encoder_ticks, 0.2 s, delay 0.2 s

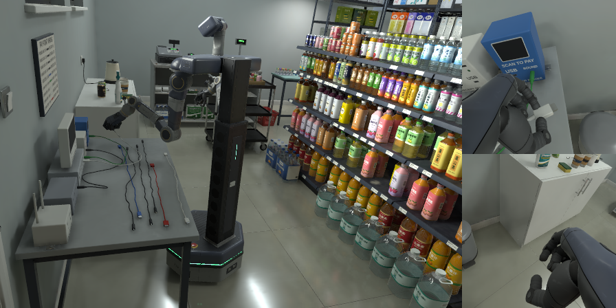R joints 23 18 9 112 31 -102 -11, 444 -273 157, 0 34 -94, 100 0 0, 13, tips 17 27 106, 17 67 107, 7 44 74, -10 40 66, -21 39 60. L joints 32 12 -19 99 -22 -77 71, 498 384 69, 35 -8 -93, -22 -98 0, 5, tips 19 -33 106, 18 -60 108, 7 -45 63, -10 -42 56, -22 -42 51. Torso joints 612. Base. Camera -1278 1366 752, 60 -71 -37, -74 -67 10
2306,2248,2153,3326,2404,885,1924,13,17,27,106,17,67,107,7,44,74,-10,40,66,-21,39,60,2407,2186,1833,3170,1796,1174,2859,5,19,-33,106,18,-60,108,7,-45,63,-10,-42,56,-22,-42,51,612,0,0,2048

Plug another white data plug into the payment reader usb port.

2306,2249,2153,3326,2404,885,1924,13,17,27,106,17,67,107,7,44,73,-10,40,66,-21,40,60,2374,2203,1843,3143,1693,1080,3040,0,19,-40,103,19,-51,103,7,-45,63,-10,-42,56,-21,-41,51,612,0,0,2048
